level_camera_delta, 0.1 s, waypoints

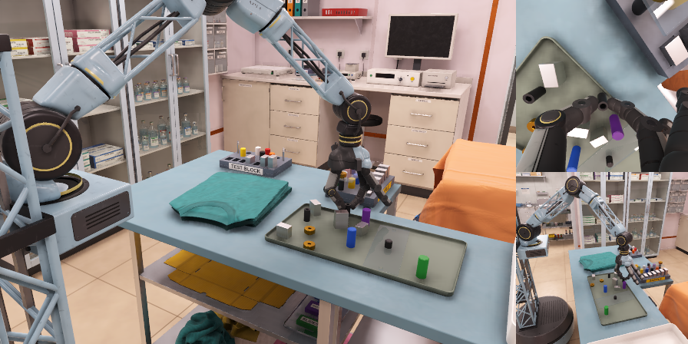R 259 486 1088, 4 100 1, 98 -4 21, 12, tips 0 -17 175, 30 119 162, 0 18 178, -30 111 168. Base. Camera 537, 0 34 94, 100 0 0

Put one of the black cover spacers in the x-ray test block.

R494425515502501499488t500514495i500490508m500478491r500498501 B500500500
